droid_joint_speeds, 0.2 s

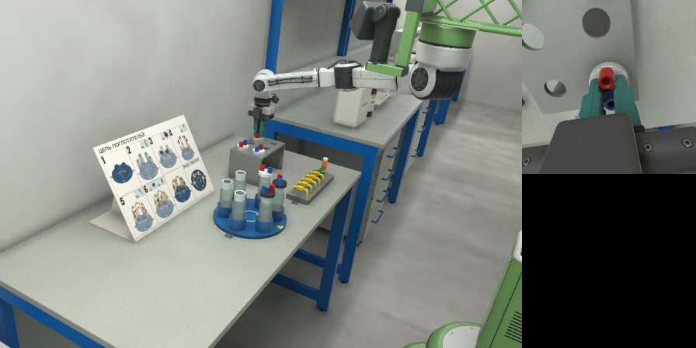R joints 34 78 -98 53 85 -76 -74, 986 -153 949, 0 0 -100, 100 8 0, 16. Torso joints 536. Base. Camera 80 1342 1583, 46 -78 -42, -83 -54 10

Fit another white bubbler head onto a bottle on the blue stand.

[0.00, 0.00, 0.00, 0.00, 0.00, 0.00, 0.00, 0.89, 0.000, 0.000, 0.000, 0.00]
